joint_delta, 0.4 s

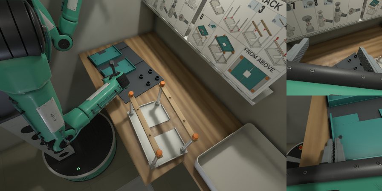R joints -11 5 -22 97 51 -74 97, 340 25 828, -7 77 -63, 100 10 1, 4. L joints 15 -4 2 135 25 -93 157, 556 155 1233, 75 -45 -48, -54 -84 -6, 110. Torso joints 848. Base. Camera 137 -609 1610, 34 44 -83, 84 -54 6

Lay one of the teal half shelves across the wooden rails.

R498502500518497490513497 B500500500
